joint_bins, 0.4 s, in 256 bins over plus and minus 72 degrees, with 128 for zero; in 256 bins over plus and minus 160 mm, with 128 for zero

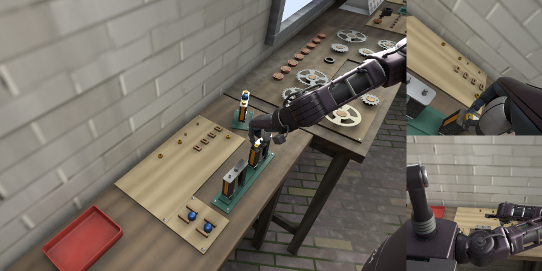R joints 109 70 -125 133 43 -65 85, 436 -243 971, 0 0 -100, 99 -15 0, 2, tips 12 29 105, 14 50 106, 5 38 59, -8 35 52, -18 34 47. Torso joints 695. Base. Camera 223 276 1536, 44 -56 -70, -79 -62 1

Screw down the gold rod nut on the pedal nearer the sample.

128 128 128 128 128 128 128 27 126 115 131 126 140 131 128 128 128 128 128 128 128 128 128 128 128 128 128
